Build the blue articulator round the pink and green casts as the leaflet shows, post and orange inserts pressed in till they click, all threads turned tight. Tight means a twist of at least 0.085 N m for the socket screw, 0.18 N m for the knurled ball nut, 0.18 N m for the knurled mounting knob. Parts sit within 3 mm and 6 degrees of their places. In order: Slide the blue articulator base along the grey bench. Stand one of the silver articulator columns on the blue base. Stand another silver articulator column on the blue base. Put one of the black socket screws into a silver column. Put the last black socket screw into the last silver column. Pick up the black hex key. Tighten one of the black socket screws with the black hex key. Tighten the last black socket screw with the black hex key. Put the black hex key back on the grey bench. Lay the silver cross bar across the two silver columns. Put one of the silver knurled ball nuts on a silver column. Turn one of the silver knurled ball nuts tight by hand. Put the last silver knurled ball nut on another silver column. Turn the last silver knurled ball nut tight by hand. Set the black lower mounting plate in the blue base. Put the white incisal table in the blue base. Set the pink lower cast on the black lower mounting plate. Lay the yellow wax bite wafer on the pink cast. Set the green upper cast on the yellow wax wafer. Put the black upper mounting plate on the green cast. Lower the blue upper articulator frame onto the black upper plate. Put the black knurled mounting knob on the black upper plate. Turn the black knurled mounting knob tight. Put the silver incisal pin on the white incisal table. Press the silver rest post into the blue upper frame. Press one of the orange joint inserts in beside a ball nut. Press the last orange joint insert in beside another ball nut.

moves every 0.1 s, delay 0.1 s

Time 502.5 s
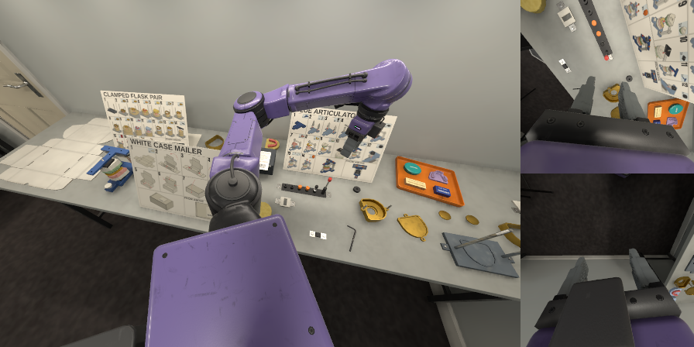C551 R612582161500600500501500600073e555563110 L573601354499600500567501574041e493570365 E574552

L528532502500455499500
L528531502500455499500
L527531502500454500500e522508495
L527531503500454500500e522509495
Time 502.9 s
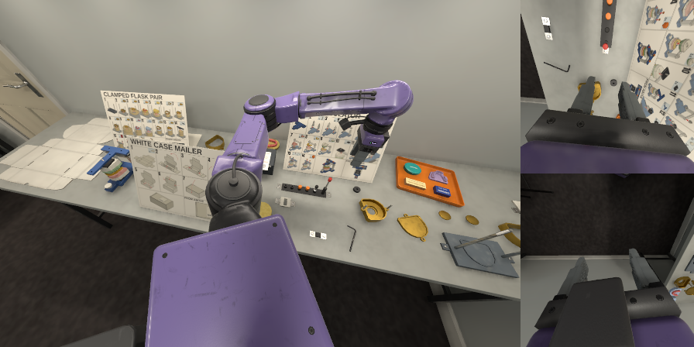C551 R612582161500600500501500600073e555563110 L583612355499600500521500598041e500572364 E574552

L526531502500454500500e523510494
L526532502501455499500
L527532502501455499500
L527533503501455499500
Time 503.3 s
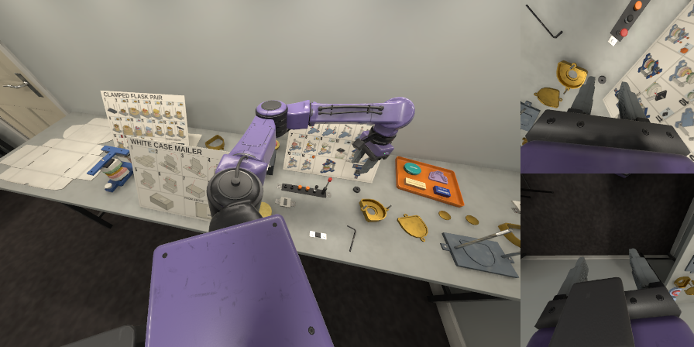C551 R612582161500600500501500600073e555563110 L593624356499600500463500593041e510576362 E574552

L528534503500454499500
L528537503500454499500e525511489
L528540502500454499500e527513487
L527545502501456500500e527516484
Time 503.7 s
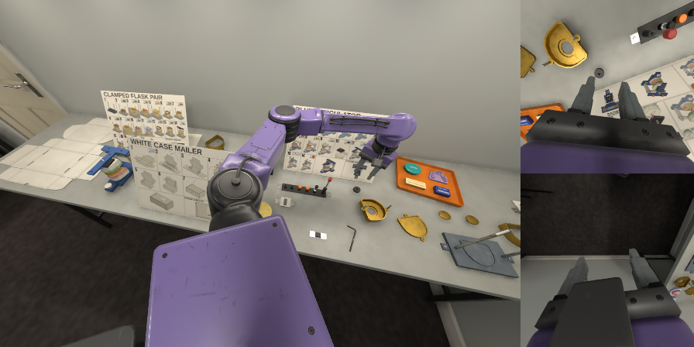C551 R612581160500600500501500600073e555563110 L602636357499600499421500561041e519578358 E574552

L526547502501459500500e527515482
L518543502501467500500e521515485
L511535501500477499500
L504520501500487499500
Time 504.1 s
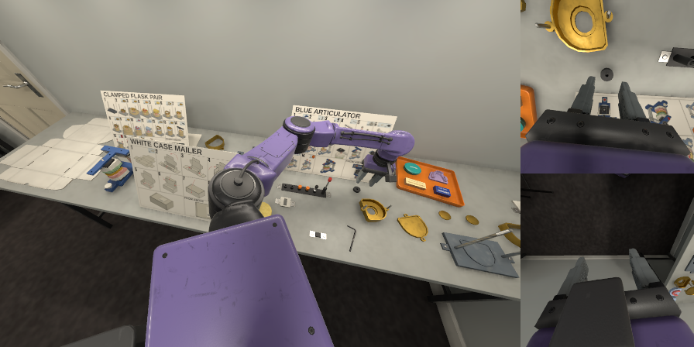C551 R612582161500600500501500600073e555563110 L609650358499600500404499527041e526582354 E574552

hold
hold
L500500500
hold
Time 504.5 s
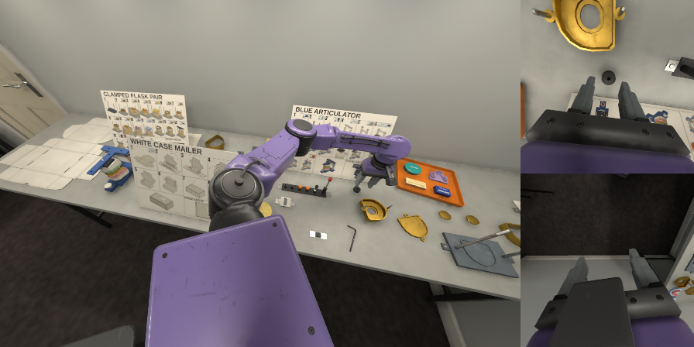C551 R612582161500600500501500600073e555563110 L610653358499600500402500520041e527584353 E574552

hold
hold
L499509502
L498518504500500499500
L497527504
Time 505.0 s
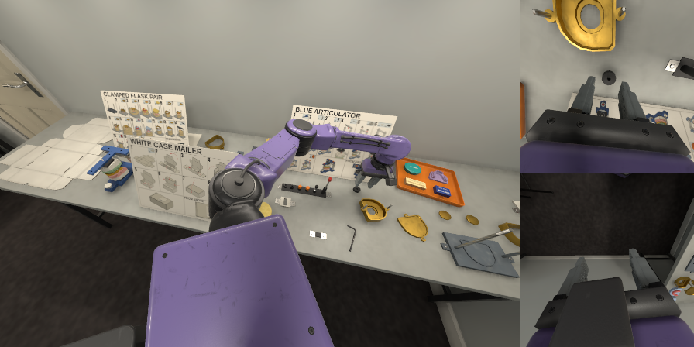C551 R612582161500600500501500600073e555563110 L610654358500600500402500520041e528585352 E574552

L498529503
L498525502
L499519501
L499511500
